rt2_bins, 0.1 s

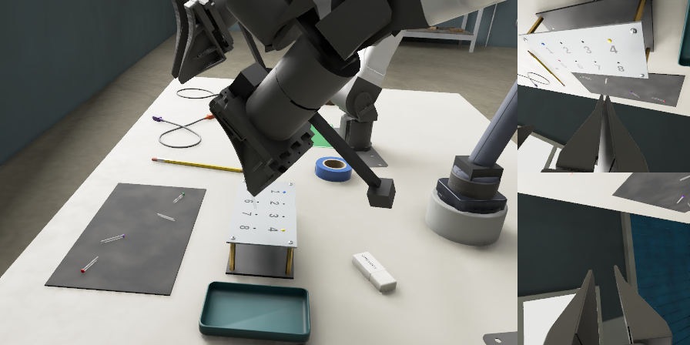R 391 -221 160, 78 27 -56, -38 92 -9, 24. L 309 55 101, 37 -54 -75, 67 72 -19, 3. Camera 389 525 350, -15 -89 -43, -99 15 5

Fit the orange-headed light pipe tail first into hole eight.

0 128 128 128 128 128 128 174 127 130 128 130 120 122 253
